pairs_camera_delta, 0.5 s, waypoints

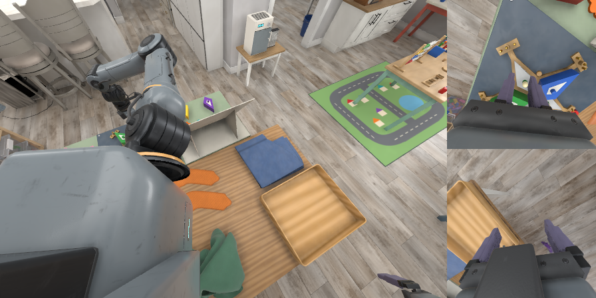R 478 422 413, 14 43 89, 5 90 -44, 94. L -484 -150 844, 0 45 89, 72 62 -31, 30. Base. Head 86 63. Camera 781, 0 -45 -89

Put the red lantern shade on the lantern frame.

R: position x=+0 y=+0 z=+0 rotation rx=+0.1 ry=+0.0 rz=+0.0 | L: position x=+146 y=-104 z=+69 rotation rx=-0.1 ry=+1.9 rz=+3.3
